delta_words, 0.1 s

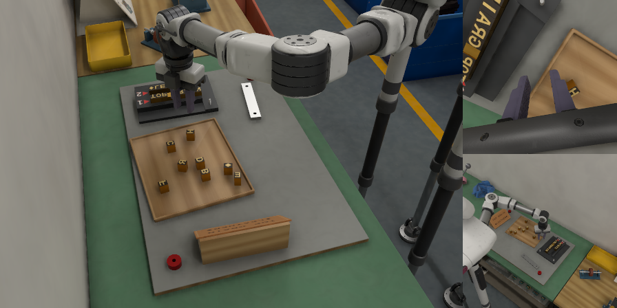R -139 697 924, -1 100 1, 88 1 -47, 28. Base. Camera 772, -2 68 73, 100 3 0

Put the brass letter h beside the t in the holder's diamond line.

R right 13 down 5 near 45 ccw 18 B500500500
